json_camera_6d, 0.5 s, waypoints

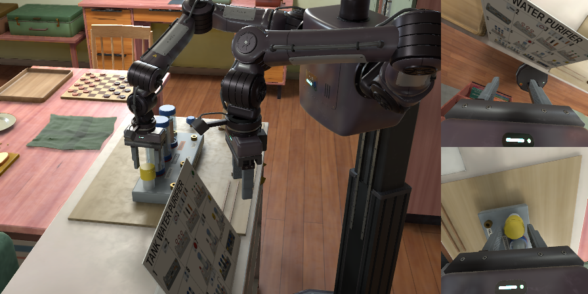R -217 55 1549, 0 87 49, -97 -11 20, 55. L 44 73 1070, 1 87 49, -21 -48 85, 66. Base. Camera 922, 0 -87 -49
{"right": {"position": [-0.217, 0.055, 1.549], "rotation": [-0.230, 0.474, -0.850, -0.973, -0.112, 0.201], "gripper": 0.055}, "left": {"position": [0.044, 0.073, 1.070], "rotation": [-0.977, 0.109, -0.184, -0.214, -0.477, 0.853], "gripper": 0.066}, "base": [0.000, 0.000, 0.000]}

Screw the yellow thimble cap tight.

{"right": {"position": [-0.216, 0.054, 1.548], "rotation": [0.772, 0.304, -0.557, -0.635, 0.379, -0.673], "gripper": 0.055}, "left": {"position": [0.044, 0.073, 1.070], "rotation": [-0.977, 0.109, -0.184, -0.214, -0.477, 0.852], "gripper": 0.066}, "base": [0.000, 0.000, 0.000]}
